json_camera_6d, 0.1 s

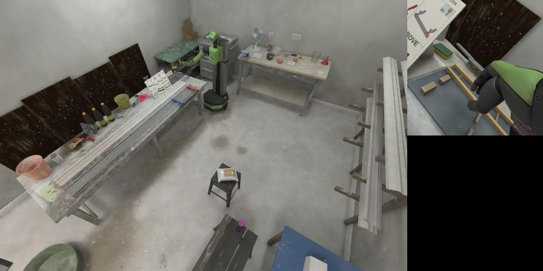R -508 -1097 2965, -11 63 77, -97 -24 6, 23, tips 15 28 124, 21 66 125, 4 66 126, -13 66 121. Base. Camera 2388, -4 -64 -76
{"arm": {"position": [-0.508, -1.097, 2.965], "rotation": [-0.229, 0.738, -0.635, -0.968, -0.244, 0.064], "gripper": 0.023, "thumb": [0.015, 0.028, 0.124], "index": [0.021, 0.066, 0.125], "middle": [0.004, 0.066, 0.126], "ring": [-0.013, 0.066, 0.121]}, "base": [0.000, 0.000, 0.000]}

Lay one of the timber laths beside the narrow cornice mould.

{"arm": {"position": [-0.530, -1.115, 2.988], "rotation": [-0.371, 0.693, -0.618, -0.924, -0.340, 0.173], "gripper": 0.023, "thumb": [0.015, 0.027, 0.124], "index": [0.021, 0.066, 0.125], "middle": [0.004, 0.066, 0.126], "ring": [-0.013, 0.066, 0.121]}, "base": [0.000, 0.000, 0.000]}
